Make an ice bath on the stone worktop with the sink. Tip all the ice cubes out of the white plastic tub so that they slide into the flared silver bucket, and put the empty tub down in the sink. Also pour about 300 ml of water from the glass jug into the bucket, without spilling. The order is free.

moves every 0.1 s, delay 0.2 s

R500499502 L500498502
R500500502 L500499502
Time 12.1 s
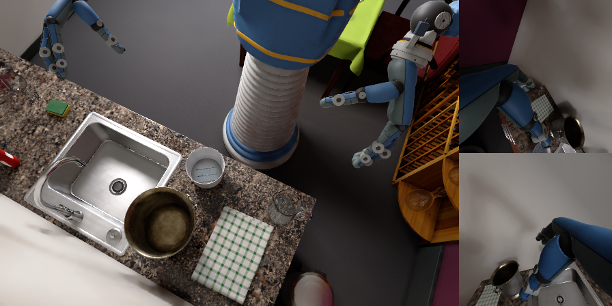C568 R391689396542562434428478434154t526483696i537667699m507668700r478668694e441571474 L574683336420553473447459574154t526517696i537333699m507332700r478331694e714638408

R500503502e499508496 L500502502e497496497
R499508502e498513497 L500508502e497501497
R499514502e498519497 L501514502e497508498
R499520502e498524497 L501519502e497513498
R500525502e497529496 L500524502e497518498
R500530502e496533495 L500529502e497520497
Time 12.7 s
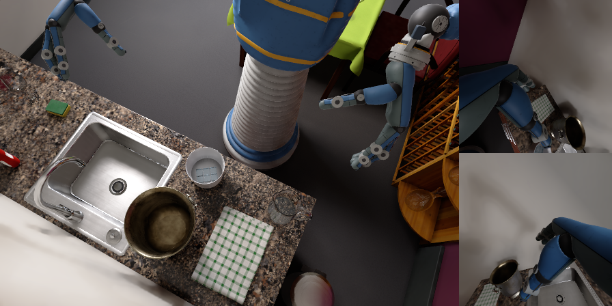C568 R391693396542562434428478434154t526483696i537667699m507668700r478668694e441575474 L574687336420554473447459574154t526517696i537333699m507332700r478331694e714642408

R500531502e495534495 L500531502e497521497
R500530502e496533496 L500529503e497521497
R499527502e497532497 L500527503e497520498
R500526502e499531497 L500525503e497519498
R500527502e499531497 L501526502e497519497
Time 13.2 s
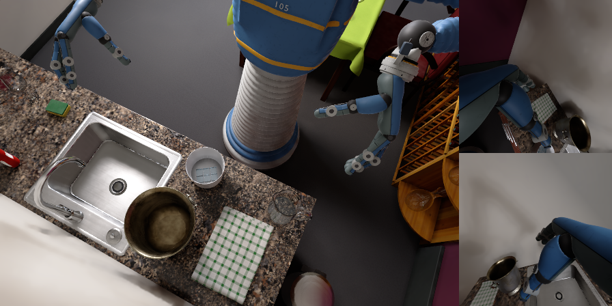C568 R391706396542562434428478434154t526483696i537667699m507668700r478668694e440587474 L574700336420553473447459574154t526517696i537333699m507332700r478331694e714654408

R500528502e499532496 L501527502e497519497
R500527502e499532496 L501526501e497519497
R499528502e498532496 L500527502e497519497
R499526502e499531497 L500526502e497519497
R499526502e499531497 L500526502e497519497
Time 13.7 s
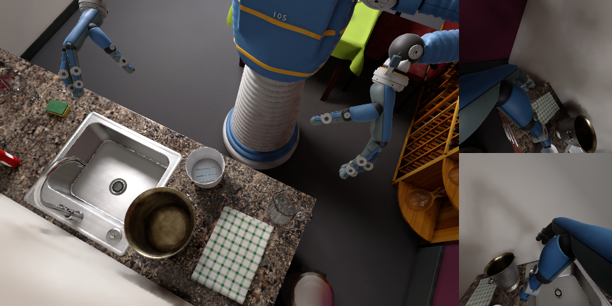C568 R391717396542562434428478434154t526483696i537667699m507668700r478668694e440598474 L574711336420553473447459574154t526517696i537333699m507332700r478331694e714665408

R500527502e499531497 L500526502e497520497
R500526502e499531497 L500526502e497519497
R500526502e499531497 L500525502e497519497
R500527502e499531496 L500526502e497520498
R500526502e499531497 L501525502e497520498
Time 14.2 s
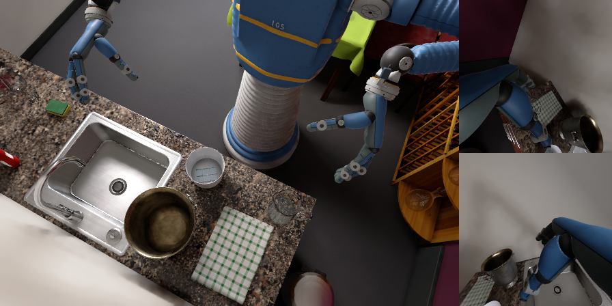C568 R391728396542562434428478434154t526483696i537667699m507668700r478668694e440609474 L574722336420553473447459574154t526517696i537333699m507332700r478331694e714676408

R500527502e499531496 L501527502e497520498
R500525502e499530497 L501525502e497519498
R500526502e499530497 L500525502e497519497
R499526502e499530497 L500525502e497519497
R499527502e498531496 L500526502e497519497
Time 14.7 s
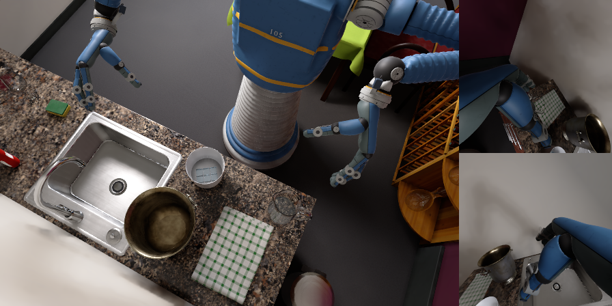C568 R391739396542562434428478434154t526483696i537667699m507668700r478668694e440620474 L574733336420553473447459574154t526517696i537333699m507332700r478331694e714687408

R499526502e499530496 L500525502e497519498
R500525501e499530497 L500525502e497519498
R500525501e500530497 L500525502e497519498
R500526502e499531497 L500526502e497520498
R500526502e500530497 L501525502e497520498
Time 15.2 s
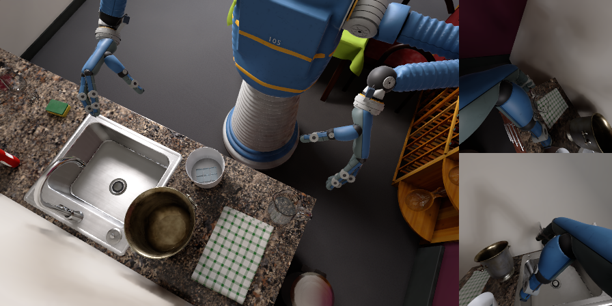C568 R391750396542562434428478434154t526483696i537667699m507668700r478668694e440631474 L574744336420553473447459574154t526517696i537333699m507332700r478331694e714697408

R500523502e501529498 L501522501e497519498
R500518502e503525499 L500517501e497516498
R500512502e502518499 L500511502
Re501512498 L500506502
hold
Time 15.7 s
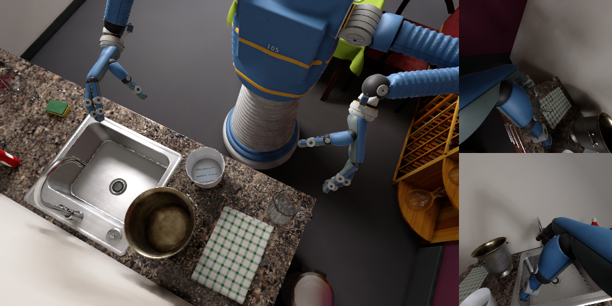C568 R391758396542562434428479434154t526483696i537667699m507668700r478668694e441640474 L574752336420553473447459574154t526517696i537333699m507332700r478331694e714707408

hold
R499500501
hold
hold
hold
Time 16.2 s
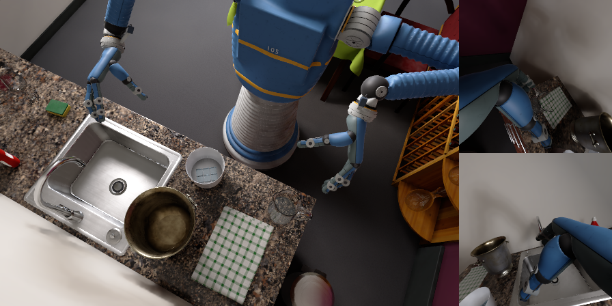C568 R391759396542562434428478434154t526483696i537667699m507668700r478668694e441641474 L574753336420553473447459574154t526517696i537333699m507332700r478331694e714708408

L498498493498503501500
L495498482495507503500
L491498469493511505500
L489498459491514506500
L489498451489516508500
L491501447488516508500
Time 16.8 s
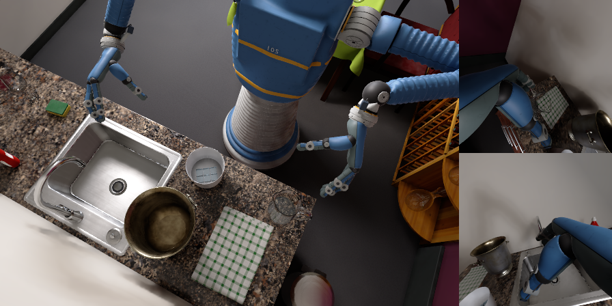C568 R391759396542562434428478434154t526483696i537667699m507668700r478668694e441641474 L571753330416550477455461580154t526517696i537333698m507332700r478331694e715713408

L497507444487517509500
L504512444487516509500
L511516452488513508500
L515518462490510506500
L517519470491508505500
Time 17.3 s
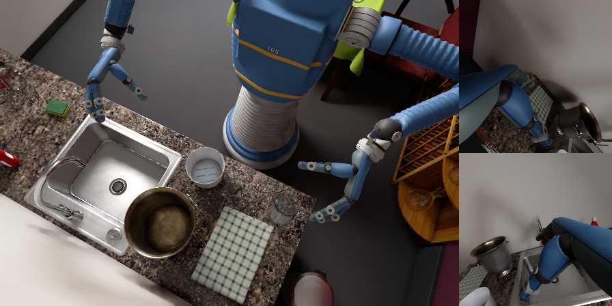C568 R391759396541562434428478434154t526483696i537667699m507668700r478668694e441641474 L567755308407537494482471594154t527517696i537333698m507332700r478331694e714712406

L519521474492507504500
L522526477491508504500e472465475
L525533480491509504500e469479470
L526542486492510505500e469496467
L526549493492510505500e465502463
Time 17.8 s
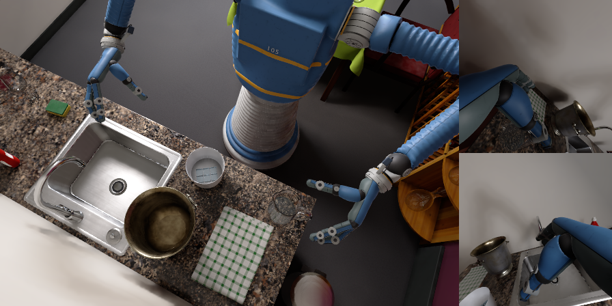C568 R391759396541562434428478435154t526483696i537667699m507668700r478668694e441641474 L574764297404529505499483598154t527517696i537333698m507332700r478331694e704697398

L523553500493510505500e461507460
L519554506493508504500e461513461
L516554511494507503500e467523465
L513553513495506502500
L512550513496505502500
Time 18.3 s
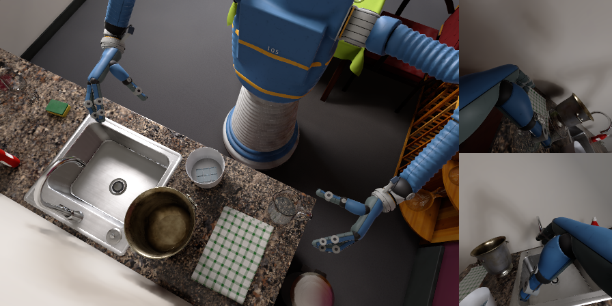C568 R391759396541562434428478434154t526483696i537667699m507668700r478668694e441641474 L583785295404523517516494599154t527517696i537333698m507332700r478331694e692700384

L510544512497504502500
L508535510498503501500
L504521507
hold
hold
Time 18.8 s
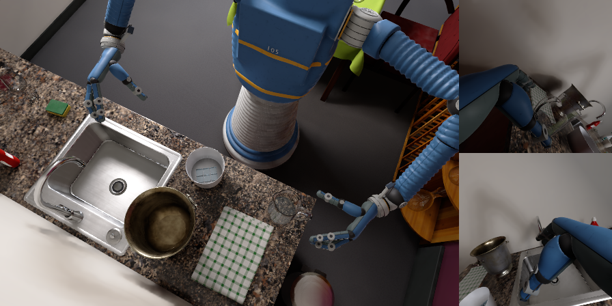C568 R391759396541562434428478434154t526483696i537667699m507668700r478668694e441641474 L588803299405521523523501597154t526517696i537333698m507332700r478331694e687712378

hold
hold
hold
hold
L500498502
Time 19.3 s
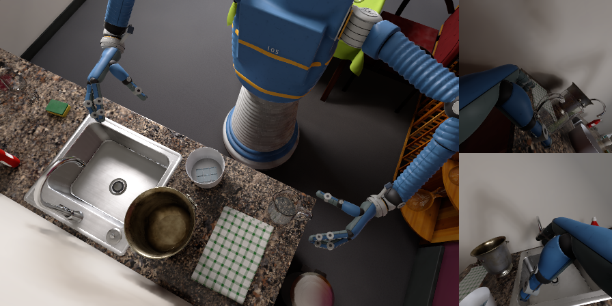C568 R391759396542562434428478434154t526483696i537667699m507668700r478668694e441641474 L588805300405521522523500597154t527517696i537333698m507332700r478331694e687712378

L500497502
L499496503
hold
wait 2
L489501505
L477504508t500499500r500502500
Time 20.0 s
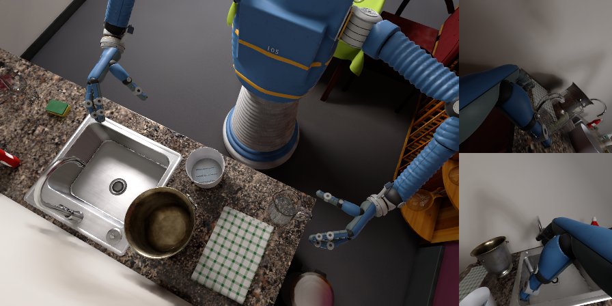C568 R391759396542562434428478434154t526483696i537667699m507668700r478668694e441641474 L588805300405522522523500597154t527517696i537333698m507332700r478331694e687712378

L461509513t500496501i500502501m500501500e479508485
R499499502 L451513515500499500500t500498501i500503501m500503500r500503500e476511483
L447514516e473511482
L448514516t500499501i500502501m500504500r500502500
L452510515
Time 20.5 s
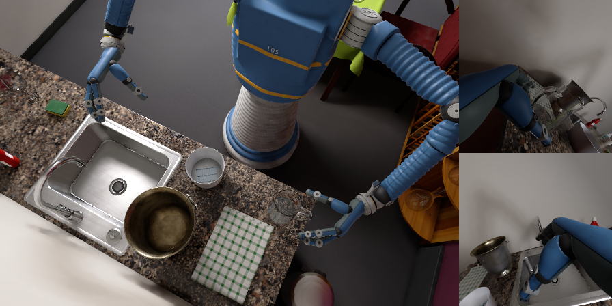C568 R391759396542562434428478434154t526483696i537667699m507668700r478668694e441641474 L573809304405521522523500597154t527515697i537335699m507335699r478334694e682714374

L456507514t500497501i500503500m500503500r500503500
L463503511t500495501m500501500
L470501510t500498501m500501500
L481499506t500496501i500496499m500501500
Lt500492502i500497499m500503500
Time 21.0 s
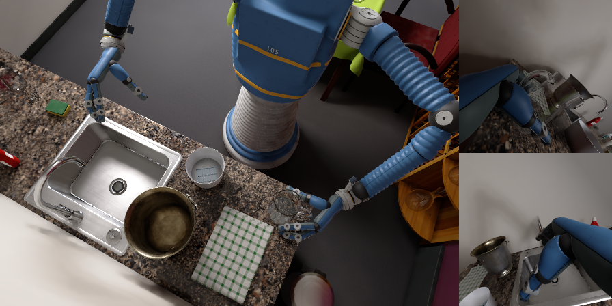C568 R391759396542562434428478434154t526483696i537667699m507668700r478668694e441641474 L557812308405521522523500597144t527511698i537345702m507338699r478338694e675718369

Lt500489503i501500500m500504501
Lt500503499i500496498m500503500r500503500
Lt500503498i500495497m500505500r500505500
Lt500504498i500490497r500505500
Lm500505500r500505500
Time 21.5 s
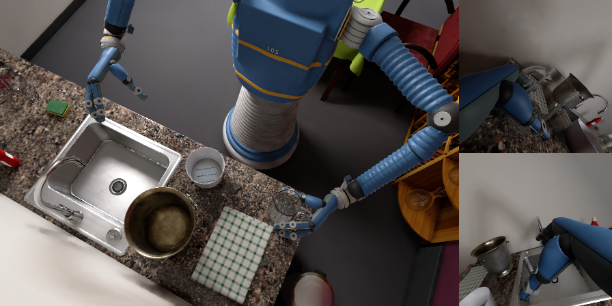C568 R391759396542562434428478434154t526483696i537667699m507668700r478668694e441641474 L554812308405521522522500597138t527507699i537344702m507342700r478340694e674718369

Lt499499499m500505500r500505500
Lt500497499m500505500r500505500
Lt500496500m500505500r500505500
Lt500495500m500505500r500505500
Lt500495500m500505500r500505500
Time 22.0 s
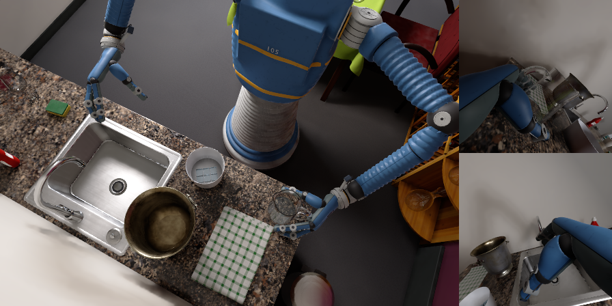C568 R391759396542562434428478434154t526483696i537667699m507668700r478668694e441641474 L554812308405521522522500597134t526504698i537337699m507350700r478348694e674718369

Lm500505500r500505500
Lt500496500m499500500r500505500
Lt500495500r500505500
Lm500499500r500505500
Lt500496500r500501500
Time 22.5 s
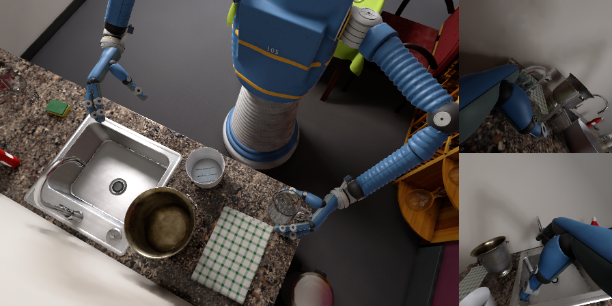C568 R391759396542562434428478434154t526483696i537667699m507668700r478668694e441641474 L554812308405521522522500598125t527496698i537337699m507353700r478356693e674718369

Lt500496500
Lt500496500
Lt500496500
Lt500495500i500504501m500502500r500494500
Lt500486501i500510503m500505500
Lt501476500i500515504m500508500
Lt501475499i500513502r499500500
Lm500509500r500504500
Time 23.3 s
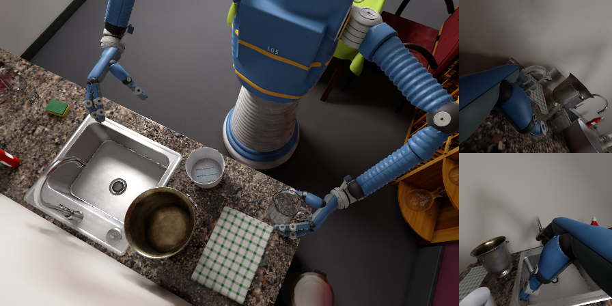C568 R391759396542562434428478434154t526483696i537667699m507668700r478668694e441641474 L554812309405521522523500597113t527489698i537346702m507353700r478351693e674718369

Lt501477499m500510500
Lm500511500r500502500
L499498500m500511499r500498500
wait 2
L497490499t500477498r500501500
L495481498500499499500r500502500
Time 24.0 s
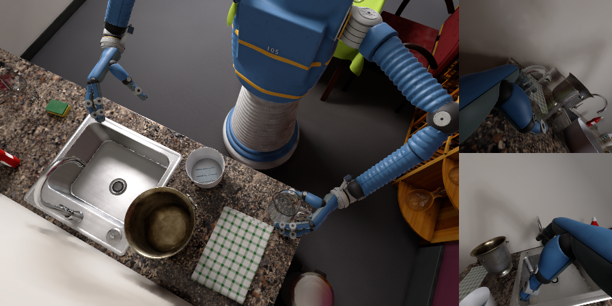C568 R391759396542562434428478434154t526483696i537667699m507668700r478668694e441641474 L554812309405521522523500597109t527488699i537353703m507353699r478352693e674718369

L490469497499500498500t500477499
L484457495498500497500t502478499r500500501
L474449493496500495500t505479499m502513500r500501500
L465445490495500493500t506477499i500503500m502516500r500505500
L455447486495501492500r500504500e474464493
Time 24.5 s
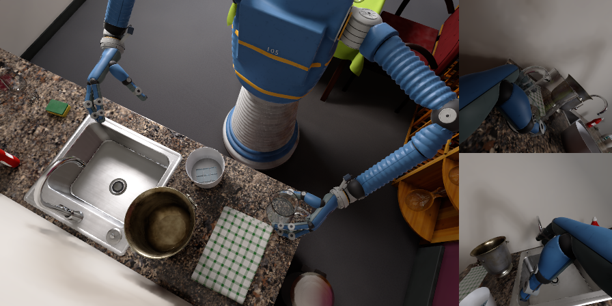C568 R391759396542562434428478434154t526483696i537667699m507668700r478668694e441641475 L550803307405524521522500598109t523486698i537353702m505351699r478351694e676712371

L448449483494501491500e463464489
L444453481494501489500r500504500
L442454480493500488500
L443454479492500486500
L443453478491500485500
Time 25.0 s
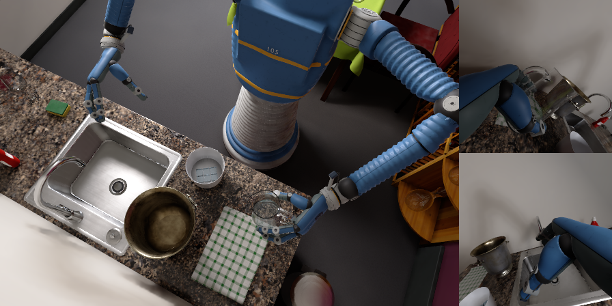C568 R391759396542562434428478434154t526483696i537667699m507668700r478668694e441641475 L530787299410537521524503597108t525487698i537353702m505352700r477353694e665697368

L443453477490500483500
L443453476489500482500t502476498i500504500m502512499r501503500
L443454474488499481500
L443454474488499481500e437476499
L447455475488499482500e454499493
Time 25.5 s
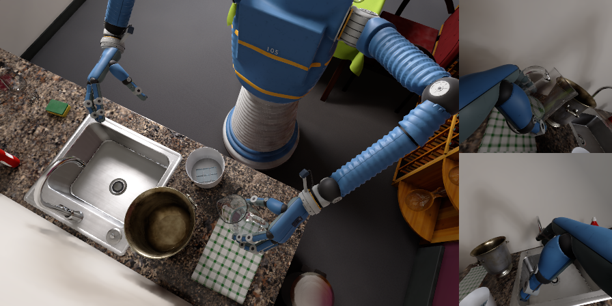C568 R391759396541562434428478434154t526483696i537667699m507668700r478668694e442641475 L508773289421559517526507596108t525487698i537354702m505352700r478353693e644680367

L453457475489498484500e463513489
L460459474489498484500
L462458474489499484500
L463457476488499483500
L467459479488499482500
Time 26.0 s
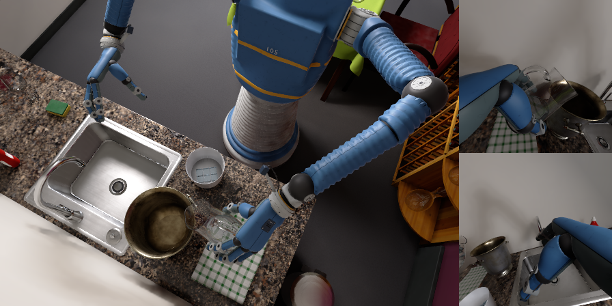C568 R391759396542562434428478434154t526483696i537667699m507668700r478668694e442640475 L490760279439579509529511595108t525487698i537354702m505352700r478353693e629679365

L473463483488499483500
L479468487489499485500
L485473489490499488500
L490477491491499491500
L495482493493500494500
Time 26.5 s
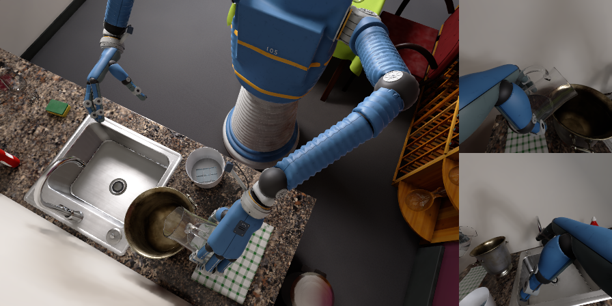C568 R391760396542562434428478434154t526483696i537667699m507668700r478668694e441640475 L479749272459591500533515593108t526486698i537354702m505352700r478353693e608676367

hold
hold
hold
L503493501
L503493501499499500500t500476499
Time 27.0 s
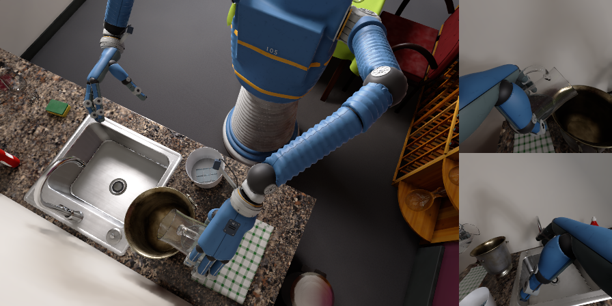C568 R391759396542562434428479434154t526483696i537667699m507668700r478668694e442640475 L477746270465593495534518592108t526486698i537354702m505352700r478353693e603675368

hold
hold
L503494502
hold
hold
